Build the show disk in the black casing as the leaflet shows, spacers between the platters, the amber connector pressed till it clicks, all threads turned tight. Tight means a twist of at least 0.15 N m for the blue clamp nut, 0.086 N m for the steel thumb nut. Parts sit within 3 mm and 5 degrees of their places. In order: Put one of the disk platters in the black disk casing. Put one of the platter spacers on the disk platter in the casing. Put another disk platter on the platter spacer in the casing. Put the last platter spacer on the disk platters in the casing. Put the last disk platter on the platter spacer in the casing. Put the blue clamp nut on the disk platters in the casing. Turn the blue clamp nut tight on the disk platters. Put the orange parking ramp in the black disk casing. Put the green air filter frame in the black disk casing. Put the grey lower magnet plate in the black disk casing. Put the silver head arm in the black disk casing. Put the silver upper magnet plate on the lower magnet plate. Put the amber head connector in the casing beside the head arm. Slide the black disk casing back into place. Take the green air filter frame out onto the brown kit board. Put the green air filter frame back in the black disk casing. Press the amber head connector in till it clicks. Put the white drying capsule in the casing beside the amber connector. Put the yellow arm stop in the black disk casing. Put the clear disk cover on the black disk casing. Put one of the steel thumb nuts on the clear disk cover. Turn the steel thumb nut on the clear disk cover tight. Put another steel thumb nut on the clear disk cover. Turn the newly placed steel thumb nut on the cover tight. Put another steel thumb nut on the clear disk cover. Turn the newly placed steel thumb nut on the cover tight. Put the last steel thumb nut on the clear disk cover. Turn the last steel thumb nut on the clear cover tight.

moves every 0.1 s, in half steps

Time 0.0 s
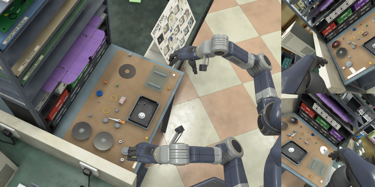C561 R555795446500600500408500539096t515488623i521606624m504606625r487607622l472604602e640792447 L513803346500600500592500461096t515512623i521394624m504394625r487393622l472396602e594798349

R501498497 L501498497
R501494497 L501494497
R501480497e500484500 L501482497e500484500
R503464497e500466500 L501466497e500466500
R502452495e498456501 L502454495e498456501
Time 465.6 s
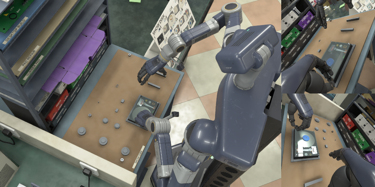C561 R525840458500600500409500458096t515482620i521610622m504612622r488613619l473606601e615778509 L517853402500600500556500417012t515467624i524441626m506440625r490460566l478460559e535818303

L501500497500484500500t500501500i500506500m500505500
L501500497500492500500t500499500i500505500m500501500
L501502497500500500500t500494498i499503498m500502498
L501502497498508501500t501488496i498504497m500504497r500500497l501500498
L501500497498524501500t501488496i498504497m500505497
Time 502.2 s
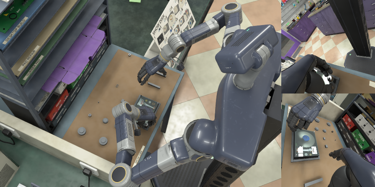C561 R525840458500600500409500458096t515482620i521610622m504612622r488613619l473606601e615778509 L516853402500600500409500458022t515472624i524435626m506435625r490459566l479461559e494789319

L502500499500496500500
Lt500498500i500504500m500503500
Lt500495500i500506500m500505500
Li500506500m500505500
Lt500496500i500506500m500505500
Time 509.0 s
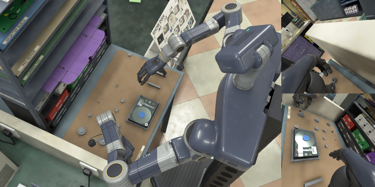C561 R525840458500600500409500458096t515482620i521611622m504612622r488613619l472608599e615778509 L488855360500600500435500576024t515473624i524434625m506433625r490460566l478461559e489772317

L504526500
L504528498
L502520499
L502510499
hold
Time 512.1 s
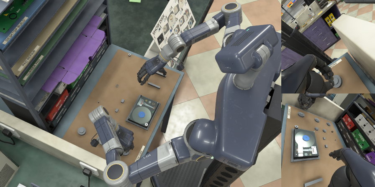C561 R525840458500600500409500458096t515482620i521611622m504612622r488613619l472608599e615778509 L490847372500600499406500535007t515465624i524443626m506444625r490458560l478460554e489774317

L510500559502428499500r500500499e507524497
L511500557503426501500e510524489
L511498557501426502500e511520486
L511498557500426500500e514522483
L511500557503426501500e516522482
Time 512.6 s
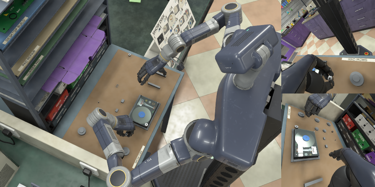C561 R525840458500600500409500458096t515482620i521611622m504612622r488613619l472608599e615778509 L492847387500600499404500473007t515465624i524443626m506444625r490458559l478460554e492780315

L511500557501426502500e517520479
L509500558501426502500e514516483
L510500559503426501500e512512483
L512500559503428501500
L512500554501430502500
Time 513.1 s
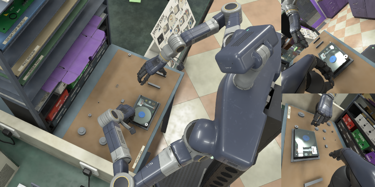C561 R525840458500600500409500458096t515482620i521611622m504612622r488613619l472608599e615778509 L494847405501600499450500413007t515465624i524443626m506444625r490458559l478460554e495783310

L510502550501434502500
L510506540501450502500e493492508
L507510525502470504500e493494510
L504508509502486504500e497498503
L503504501e500502500
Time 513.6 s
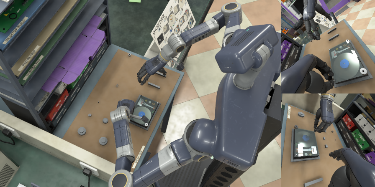C561 R525840458500600500409500458096t515482620i521611622m504612622r488613619l472608599e615778509 L496849412500600500481500402007t515465624i524443626m506444625r490458559l478460554e494782312

L502500499502500499500e500502500
hold
hold
L498502496500500496500
L497504495501500488500
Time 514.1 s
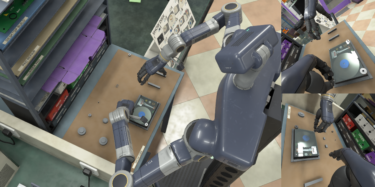C561 R525840458500600500409500458096t515482620i521611622m504612622r488613619l472608599e615778509 L496849412502600500481501402007t515465624i524443626m506444625r490458559l478460554e494783312

L498504496502500490500
L499504498502500495500
hold
L502502499
L502502499
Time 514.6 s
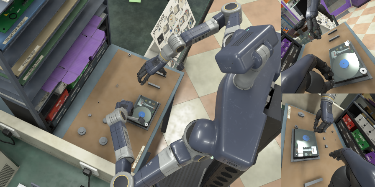C561 R525840458500600500409500458096t515482620i521611622m504612622r488613619l472608599e615778509 L495851412507600502481503402007t515465624i524443626m506444625r490458559l478460554e495785311

L502504499
L502506499
L501506497
L501506497
L502506499
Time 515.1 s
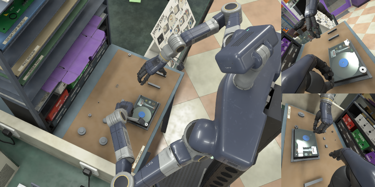C561 R525840458500600500409500458096t515482620i521611622m504612622r488613619l472608599e615778509 L495852412507600502481503402007t515465624i524443626m506444625r490458559l478460554e496786311

L502504499
hold
hold
L504500498500512500500t501490497i499506497m500503499l500500499
L504500498500526500500t501488497i499507497r500499498l500499498
L501500497503546501500m500504499
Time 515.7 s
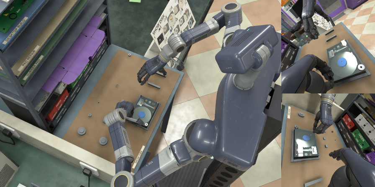C561 R525840458500600500409500458096t515482620i521611622m504612622r488613619l472608599e615778509 L495853412507600501475503403006t515465624i524444626m506444625r490458559l478460554e495787313

L503500497504564500500r500499498l500499498e487510543
L503500497506578499500m499504498r500499498
L503500497506584499500e474496573
L501500497507588501500
L500498496507594501500e476482595
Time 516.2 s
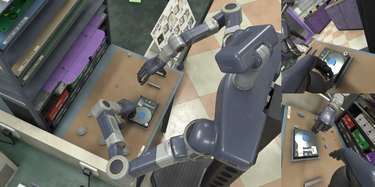C561 R525840458500600500409500458096t515482620i521611622m504612622r488613619l472608599e615778509 L495853412507600501415507447005t515464624i524444625m506444625r490457556l478458551e490788329

L500498496507596501500
L500500496505596502500e489476600
L500500496505596502500
L497498495505596502500t502492498e504476589
L497498495507596501500t502494498i499505498m501503499
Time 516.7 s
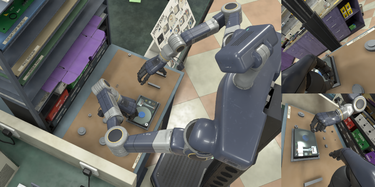C561 R525840459500600500409500458096t515482620i521611622m504612622r488613619l472608599e615778509 L495853412507600501404507527005t514464624i524444625m505444625r490457556l478458551e488782355

L497500495507588501500t503493498i498506498m500504498e507476563
L496498495503554501500t503492498m500505498
L495498494501518502500t503490497i498506498
L497500493501502502500i499507497
hold
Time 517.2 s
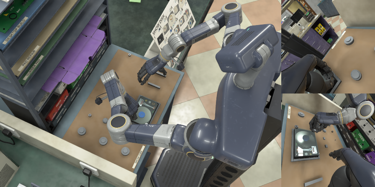C561 R525840459500600500409500458096t515482620i521611622m504612622r488613619l472608599e615778509 L495853412508600501431505572005t514464624i523444625m506443626r490457556l478458551e489779363

Lt502492498i499505498m500504498
L501498497500496509500t501497499i499501500m500501499
L505498497499490516500t500501500i499498501m500499500
L504500498497478512500t500502500i500498500m500498500
L503500497500464504500t500503500i500497500m500496500
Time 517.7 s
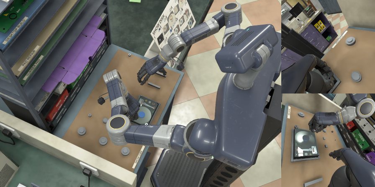C561 R525840458500600500409500458096t515482620i521611622m504612622r488613619l472608599e615778509 L495853412500600499425500566009t514466625i523443626m506442626r490457556l478458551e488778362

L503500497501436502500t501504500i500496500m500496500e493512457
L501500497500412500500t501506500i500492500m500492500r500502503l501502502
L501500497502402499500t501504500i500494500m500495500r500503504l501502503e496522414
L503500497503400501500r500501505l501502506
L503498497503400501500m501500500r500501503e509524399
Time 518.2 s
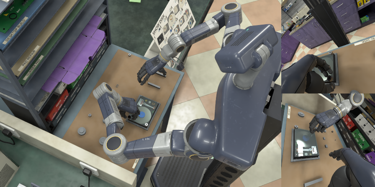C561 R525840458500600500409500458096t515482620i521611622m504612622r488613619l472608599e615778509 L495853412499600499400499493022t515472625i524435626m506435626r490459560l479461554e487783343

L502498499502400499500l500501503
L502498499500402500500r500500502l500500502e523518406
L502498499501406502500r500500502l500500502
L504500498503412501500r500500502e525504425
L504500498502418499500r500500502
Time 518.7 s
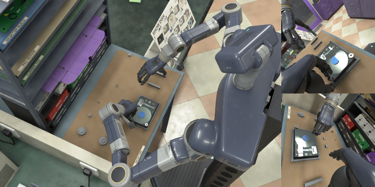C561 R525840458500600500409500458096t515482620i521611622m504612622r488613619l472608599e615778509 L495853412499600499444499417022t515472625i524435626m507435626r490460564l478461559e493787318

L501498497500422500500r500500502
L501498497500428500500t500495500i500505500m500505500r500500502
L504500498500432500500t500494500i500506500m500506500
L503500501501438502500i500506500m500506500
L503498501503452501500t500495500i500506500m500506500
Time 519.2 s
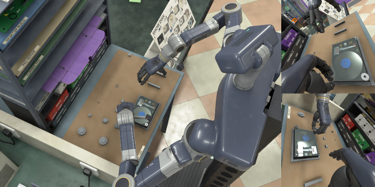C561 R525840458500600500409500458096t515482620i521611622m504612622r488613619l472608599e615778509 L496853412500600499507499400012t515467625i524440626m507440626r490460566l478461559e498788309

L499498498500468500500t500495500i500506500m500506500
L499498498500482500500t500500499i500506500m500506500
L502500499500492500500t501496499i500503499m500503499
L501500497498500501500t501490497i499504498m499504497r500500499l500500499
L501500497498510501500t502485495i498505497m499505496r500500497l501500497
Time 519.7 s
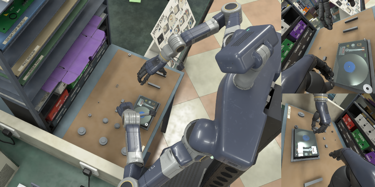C561 R525840459500600500409500458096t515482620i521611622m504612622r488613619l472608599e615778509 L495853412500600500523500403007t515466625i524444626m507444626r490460566l478461559e501793308

L501500497500524500500t502485495i498506497m499506496
L501500497500540500500t502485495i498507497m500506497r500500497
L502500499500552500500t501487496r500500497l501499498
L502498499500560500500i499508497l501499498
L502498499500568500500r500500497l500500498
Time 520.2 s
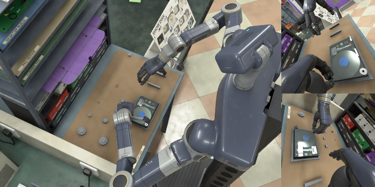C561 R525840458500600500409500458096t515482620i521611622m504612622r488613619l472608599e615778509 L495853412500600499484499401005t516464624i524443625m507445625r490460561l479460555e494783312

L502498499502574499500r500500497l500500498
L502498499502580499500
L502498499500588500500e479506569
L504498498500594500500r499499498l500499498
L502498499500598500500e477490594
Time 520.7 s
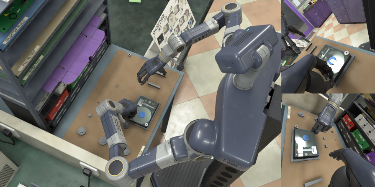C561 R525840458500600500409500458096t515482620i521611622m504612622r488613619l472608599e615778509 L495853412499600500419499442005t516464624i525444625m507444625r490460558l479460552e489785327

L503498497499600498500e480480604
L503498497500602500500
L501498497500602500500t499487496r500498499l500499499e496478605
L501496497498602501500
L501496497498602501500e509476591
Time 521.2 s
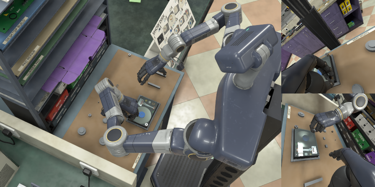C561 R525840459500600500409500458096t515482620i521611622m504612622r488613619l472608599e615778509 L495853412500600500406500534005t515464624i525444625m507444625r490458556l478458551e487779354

L500498496500594500500
L500498496500558500500
hold
Lt500489496i498506498
hold
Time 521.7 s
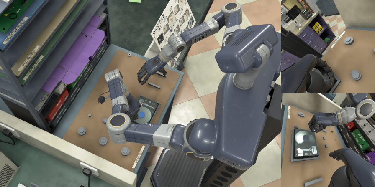C561 R525840459500600500409500458096t515482620i521611622m504612622r488613619l472608599e615778509 L496853412500600500430500572005t515464624i524444625m507444625r490457556l478458550e488777364

Lt500491497i499505499m499505498
L501498497500498500500t500497499i500502499m500502499
L501498497500492500500t500501500i500499500m500499500
L501498497500480500500t500502500i500498500m501498500e498498490
L501498497501464502500t500503500i500497500m500496500
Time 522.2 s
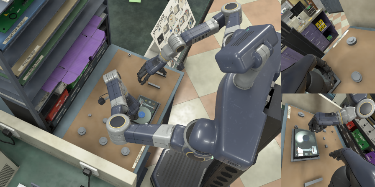C561 R525840459500600500409500458096t515482620i521611622m504612622r488613619l472608599e615778509 L495853412500600500423500564009t515467624i525442626m507442626r490457556l478458550e488777363

L503498497501436502500t500504500i500496500m500496500
L503500497500412500500t500505500i500493500m500492499r500500503l500501503e493520428
L500500496502400499500i499494500m500494500r500501504
L501500497503398501500r500502507l501502506e499520403
L503500497502400499500r500501504l500501503
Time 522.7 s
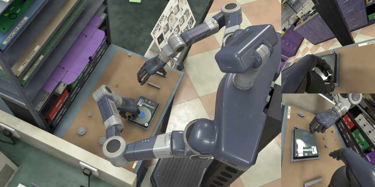C561 R525840458500600500409500458096t515482620i521611622m504612622r488613619l472608599e615778509 L495853412499600499401499483022t515472624i524435625m507434626r490459562l478460555e487782343

L503498497500400500500r500499503e515518398
L502498499501402502500r500500502l500500502
L502498499503406501500r500500502e522506415
L504500498502412499500
L503500497500418500500t500496500i500504500m500505500r500501502l501501502e517488441
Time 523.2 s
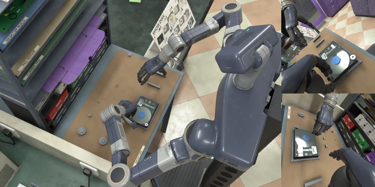C561 R525840458500600500409500458096t515482620i521611622m504612622r488613619l472608599e615778509 L495853412500600499445499417022t515472624i524435625m507434626r490459564l478460558e492785318

L502500499500424500500t500495500i500505500m500506500
L502498499501434502500t500495500i500505500m500506500
L502498499503454501500t500495500i500505500m500506500e501484484
L502498499502470499500t500496500i500505500m500506500
L502498499500482500500t500495500i500505500m500506500
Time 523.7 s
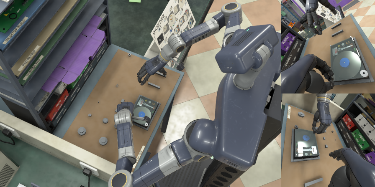C561 R525840458500600500409500458096t515482620i521611622m504612622r488613619l472608599e615778509 L495853412500600500494500400009t515466625i524442626m507442626r490460566l479462559e494780311

L502500499500492500500t500501500i500506500m500501499
L502500499500500500500t501494498i499502499m499503498
L501500497500508500500t502489496i499503498m499505497r500500497l500499498
L501500497498524501500t502486495i499503497m499506497l501500497
L502500499498540501500t501490497i499504498m500505498r500500497l501500497
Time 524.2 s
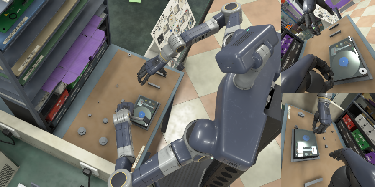C561 R525840458500600500409500458096t515482620i521611622m504612622r488613619l472608599e615778509 L495853412500600500489500401006t515464624i524443625m506444625r490460564l479461557e493780312

L502498499500558500500t500492498r500500497l501499497
L502498499501570497500r500500497l500500497
L502498499501580497500t500491498i499506499r500500497l500500498
L504498498500586500500t500490496i499506498m500506497r500500497l500500498e481508568
L504498498500592500500t500488496i499507498l500499498
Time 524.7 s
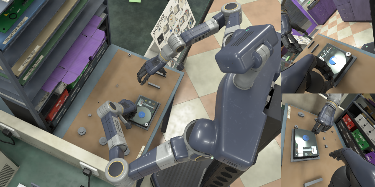C561 R525840458500600500409500458096t515482620i521611622m504612622r488613619l472608599e615778509 L495853412500600500423500436006t515464624i524443625m506444626r490460559l479461553e490783323

L504498498500598500500r500499497e476490597
L504498498500600500500l500499499
L501498497500600500500l500499499e490480606
L501498497500600500500t500487496r499499499
L501498497498602501500e505478601
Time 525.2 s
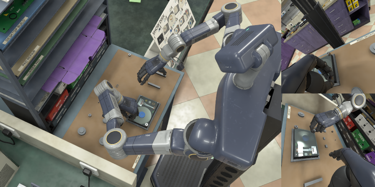C561 R525840459500600500409500458096t515482620i521611622m504612622r488613619l472608599e615778509 L496853412500600500403500525005t515464624i524444626m507444625r490459557l478459551e486780350

L501498497498600501500
L501496497500592500500r500498499l500499499e511478572
L500496496500558500500
hold
L500498496
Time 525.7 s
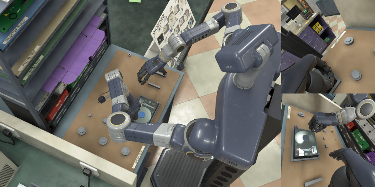C561 R525840459500600500409500458096t515482620i521611622m504612622r488613619l472608599e615778509 L496853412500600500430500572005t515464624i524444626m507444625r490457556l478458550e488776364

L500498496500500500500
hold
Lt500491497i499505498m499505498
L501498497501496502500t500497499i499502499m500502499
L503498497501492502500t500501500i500499500m500499500
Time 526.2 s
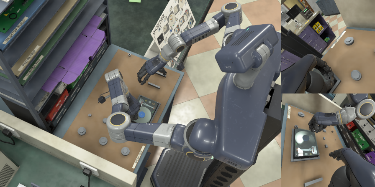C561 R525840459500600500409500458096t515482620i521611622m504612622r488613619l472608599e615778509 L496853412500600500430500571006t515465624i524444625m506444626r490457556l478458550e488776364

L503498497500480500500t500502500i500498500m500498500
L501498497500464500500t500503500i500496500m500497500
L501500497502436499500t500503500i500495500m500495500e492510453
L503500497502410499500t500506500i500493500m500493500r500502504l500502504
L500500496500396500500t500504500r500501503l500501503e493522409
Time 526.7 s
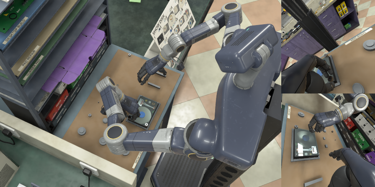C561 R525840459500600500409500458096t515482620i521611622m504612622r488613619l472608599e615778509 L496853412500600500402500521019t515471625i524437625m507437626r490458558l478459552e487779354

L501500497501394502500r500502507l501502506
L503498497503396501500r500501504l501501502e508520393
L503498497503396501500i499500500r500500504l501502503
L502500499500398500500r500500502l501501503e521510402
L502500499502404499500t500495500i500504500m500505500r500501504l500500504
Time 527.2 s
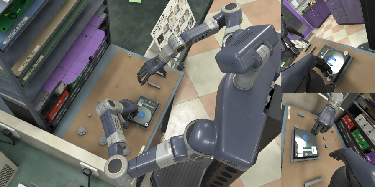C561 R525840458500600500409500458096t515482620i521611622m504612622r488613619l472608599e615778509 L496853412500600499423499437022t515472624i524435625m506435626r490459563l479462557e489783326

L501498497503418501500t500494500i500505500m500506500r500501503e518494434
L504498498500432500500i500505500m500506500
L502498499500452500500t500495500i500505500m500506500
L502500499502470499500t500495500i500505500m500506500
L502500499500484500500t501500500i500505500m500507499
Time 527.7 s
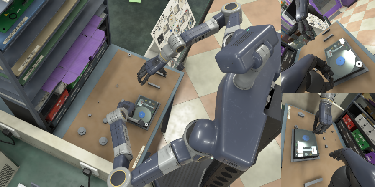C561 R525840458500600500409500458096t515482620i521611622m504612622r488613619l472608599e615778509 L496853412500600500470500405009t514466625i524442626m507443627r490460566l478461560e493781314

L504500498500492500500i500506500m500501499
L504500498500500500500t501493498i499502499m499504498
L501500497500510500500t501487496i499502498m499505497r500500498l501500498e496498506
L501500497500524500500t501484496i499503498m499508497r500500497
L501498497500542500500t501488496m500506497l501500497
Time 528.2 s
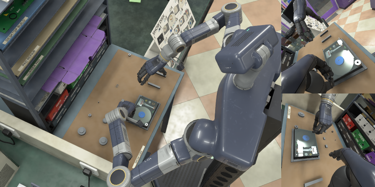C561 R525840458500600500409500458096t515482620i521611622m504612622r488613619l472608599e615778509 L496853412500600500460500408007t515465625i524443625m506443626r490460564l479461558e492781315

L502498499500564500500t500489497r500500497l501500497
L503500501500580500500m500507497r500500497e481506564
L502498499500592500500i499505498r500500497l500500498
L504498498500598500500t498488496r500500497l500500498
L504498498500600500500l500500498e482486605
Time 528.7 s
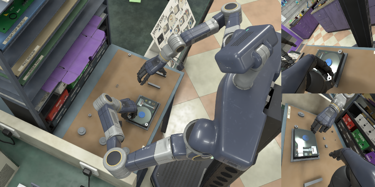C561 R525840459500600500409500458096t515482620i521611622m504612622r488613619l472608599e615778509 L496853412500600500406500467005t516465625i524444625m506444626r490460560l479461554e488783332

L504498498500602500500t498487496r500499497l500499498
L502498499500602500500t498486495i498506498m500507497l500499498e497478607
L502498499498602501500
L503498497498602501500r499499498l500499499e510478588
L503498497500596500500l500499499
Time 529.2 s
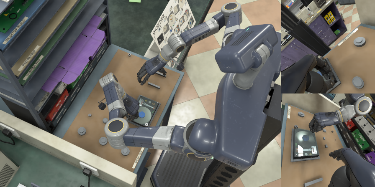C561 R525840459500600500409500458096t515482620i521611622m504612622r488613619l472608599e615778509 L496853412500600500419500559005t516465625i524444625m506445626r490459557l478459552e487777359

L501498497500560500500
Lt497486495m500506497r500498499l500499499
L500498496499502503500
Lt496490497i499504498m500504498
Lt498493498i499503499m500503499
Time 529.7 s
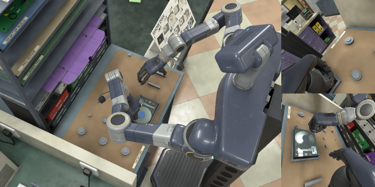C561 R525840459500600500409500458096t515482620i521611622m504612622r488613619l472608599e615778509 L496853412500600499430500572006t515465625i524444625m507444626r490457556l478458551e488776364

L501498497501498502500t500497500i500501500m500502500
L501498497501492502500t501500500i500499500m500500499r500501500
L501498497500480500500t501502500i500498500m500499500e498498490
L501500497500464500500t501503499i500497499m500497499
L498500496501436502500t500504500i500496500m500496500
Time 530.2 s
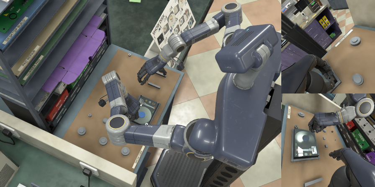C561 R525840459500600500409500458096t515482620i521611622m504612622r488613619l472608599e615778509 L496853412499600499416500555012t516468625i524441625m507441626r490458556l478458551e488777362

L500500496503408501500t500506500i500492500m500490499r500502503l500500503e489518424
L503500497502396499500t500504500i500494500m499493499r500501506l501502505
L503498497502396499500i500497500r500501505l501503505e500520399
L501498497502396499500l501502504
L501500497500396500500m500501500r500500502l500500503e515516394
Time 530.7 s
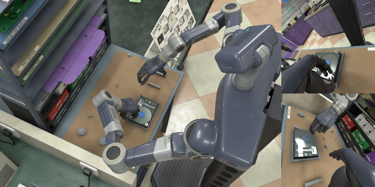C561 R525840458500600500409500458096t515482620i521611622m504612622r488613619l472608599e615778509 L495853412500600499408500461023t516472624i524435625m506434625r490459562l479461557e487782337

L502500499501398502500r500500502l500500503
L504498498501404502500t499495500i500504500m500503500r500500504e522500413
L504498498502418499500i500505500m500504500
L501498497502434499500t500495500i500505500m500504500e511484453
L502500499500452500500t500495500i500505500m500504500
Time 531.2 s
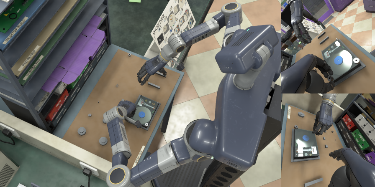C561 R525840458500600500409500458096t515482620i521611622m504612622r488613619l472608599e615778509 L496853412500600500457500410014t515468625i524439625m506438625r490460566l478461559e492781316

L502500499501470502500t500495500i500505500m500504500
L502500499501484502500t500499500i500505500m500504500
L504500498500492500500t500500499i500502500m500504500
L504500498500500500500i499500499m500504500
L502500499500508500500m500505500
